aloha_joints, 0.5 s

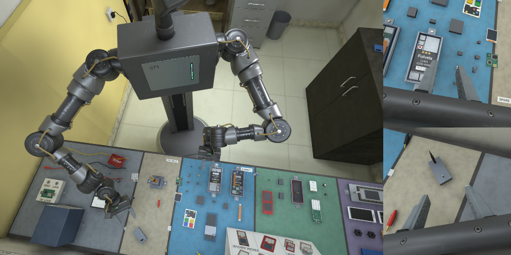R joints 63 53 -101 90 -12 -25 -87, 619 -347 80, 65 17 -74, 26 -97 0, 63. L joints 65 23 -105 121 -64 -69 -23, 447 94 110, 59 -19 -79, -31 -95 0, 32. Torso joints 857. Base. Camera 644 2 1113, -40 5 -91, 17 98 -3
[1.142, 0.394, -1.831, 2.108, -1.120, -1.202, -0.403, 0.29, 1.093, 0.917, -1.769, 1.578, -0.214, -0.438, -1.517, 0.57, 0.857, 0.000, 0.000, 0.000]

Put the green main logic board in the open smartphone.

[1.071, 0.146, -1.903, 1.837, -0.970, -1.220, -0.473, 0.17, 1.094, 0.917, -1.769, 1.580, -0.215, -0.440, -1.516, 0.57, 0.857, 0.000, 0.000, 0.000]
